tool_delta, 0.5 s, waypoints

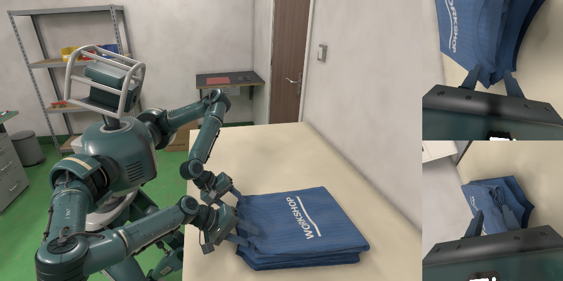R 78 587 550, 83 56 4, -56 83 -3, 42. L 53 596 704, 67 74 3, -74 67 -3, 52. Base. Camera 1467, -2 44 90, 100 6 0

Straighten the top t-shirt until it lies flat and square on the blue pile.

R500490503 L501504499511500500498 B500500500
